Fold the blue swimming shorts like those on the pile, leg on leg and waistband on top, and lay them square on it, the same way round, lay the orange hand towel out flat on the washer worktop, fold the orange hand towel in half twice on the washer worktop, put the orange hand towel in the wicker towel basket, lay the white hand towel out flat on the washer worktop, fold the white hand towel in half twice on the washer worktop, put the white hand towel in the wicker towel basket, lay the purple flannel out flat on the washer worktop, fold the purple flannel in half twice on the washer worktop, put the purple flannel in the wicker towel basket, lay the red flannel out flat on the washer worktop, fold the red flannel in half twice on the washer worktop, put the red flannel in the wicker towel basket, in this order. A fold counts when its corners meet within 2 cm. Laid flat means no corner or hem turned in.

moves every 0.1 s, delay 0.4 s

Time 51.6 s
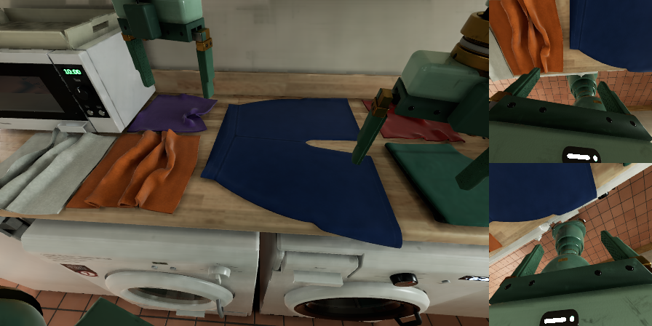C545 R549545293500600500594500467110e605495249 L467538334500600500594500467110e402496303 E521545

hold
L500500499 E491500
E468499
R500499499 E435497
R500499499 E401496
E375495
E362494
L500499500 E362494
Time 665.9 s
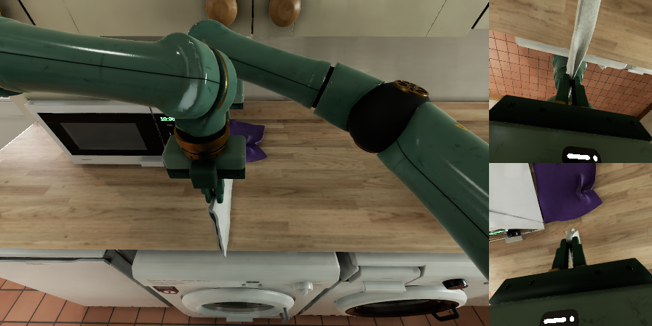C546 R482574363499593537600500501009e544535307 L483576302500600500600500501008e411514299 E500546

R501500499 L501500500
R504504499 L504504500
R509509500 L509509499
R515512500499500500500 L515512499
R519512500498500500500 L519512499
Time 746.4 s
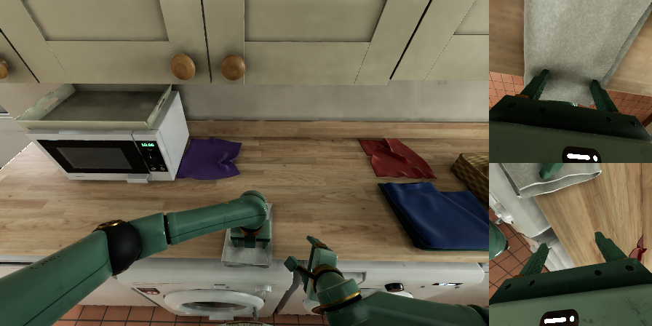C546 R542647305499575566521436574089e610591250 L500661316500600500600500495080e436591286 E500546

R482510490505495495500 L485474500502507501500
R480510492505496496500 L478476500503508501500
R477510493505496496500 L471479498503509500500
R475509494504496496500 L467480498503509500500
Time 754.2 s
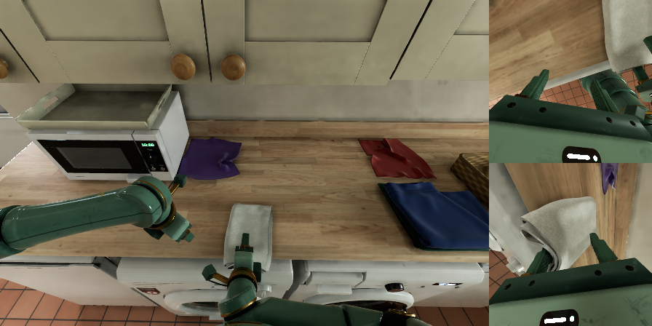C546 R498653313504558581503419558075e565610255 L451628313500597524583514446080e384572275 E500546

R500503497500500500477
R500504496
R499505495500500500487
R499506495
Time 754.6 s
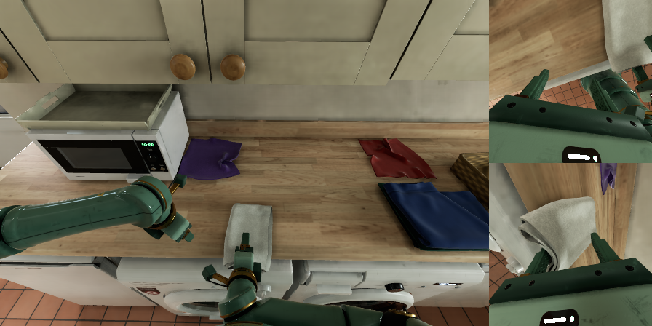C546 R498653312504558581503419558066e565610255 L451628313500597524583514446080e384572275 E500546

R500505495500500500486
R500505495
R500506495500500500490
R500505496
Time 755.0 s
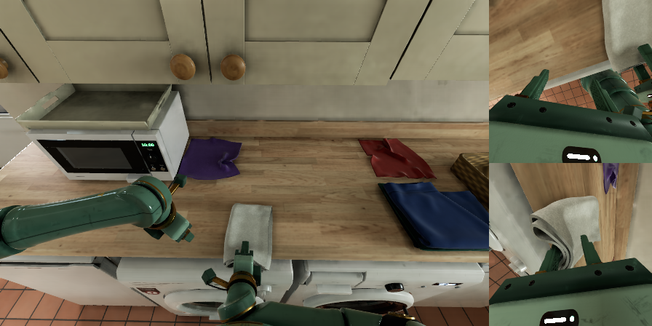C546 R498655311504558581503419558039e565611254 L451628313500597524583514446080e384572275 E500546

R500504497500500500496
R500503498
R500502498
hold
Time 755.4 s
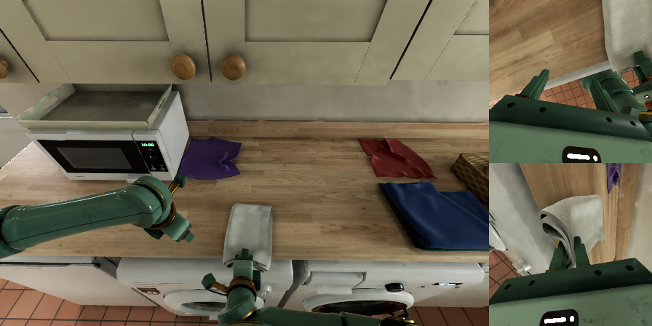C546 R498657309504558581503419558016e564611253 L451628313500597524583514446080e384572275 E500546

hold
R500500500500500500493
R500500500500500500493
R500499500500500500495
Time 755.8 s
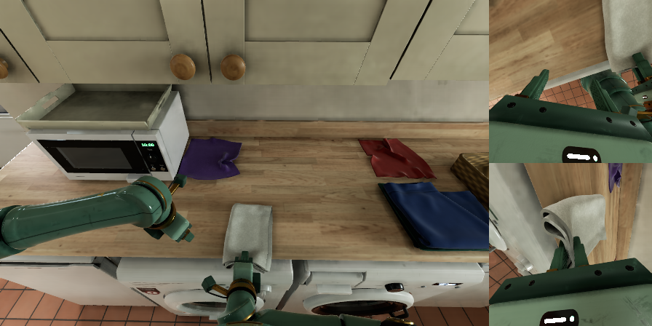C546 R498658308504558581503419558014e564611252 L451628313500597524583514446080e384572275 E500546

R500499500500500500495
R500500500500500500495
hold
hold
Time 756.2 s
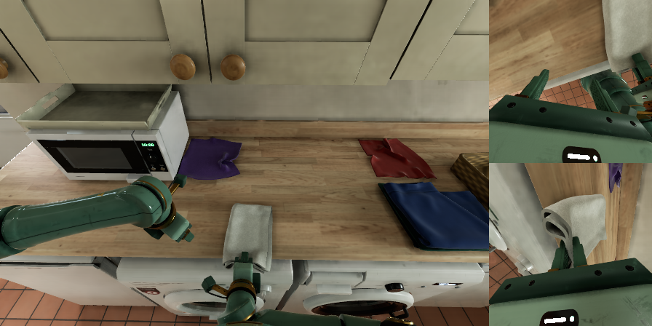C546 R498659308504558581503419558010e564611252 L451628313500597524583514446080e384572275 E500546

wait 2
Re501497511
R500499500e502492526
Re500487536
Re497484538
R500499501e493482538
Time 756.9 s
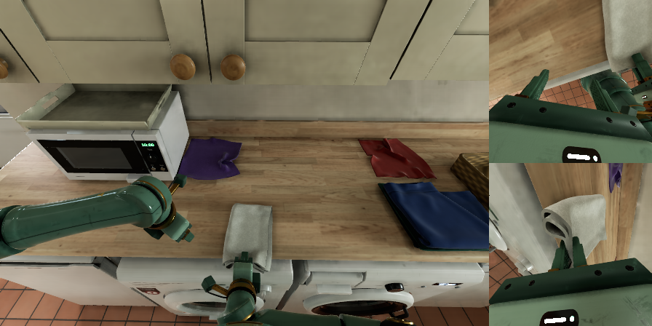C546 R498659308504558581503419558010e564611254 L451628313500597524583514446080e384572275 E500546

Re490480537
R500499500500500500500e486478535
R500499501e483476533
R501493503498501500500e489479527
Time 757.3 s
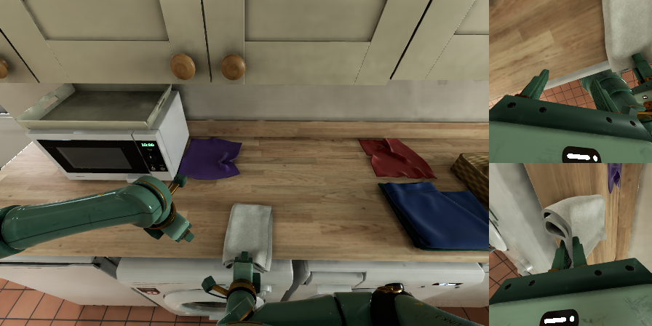C546 R498658308504558581503419558010e563604269 L451628313500597524583514446080e384572275 E500546

R501484505496501500500e500485518
R500475506494500500500e508487514
R500468509493500500500e512486514
R500464511492501501500e513485514
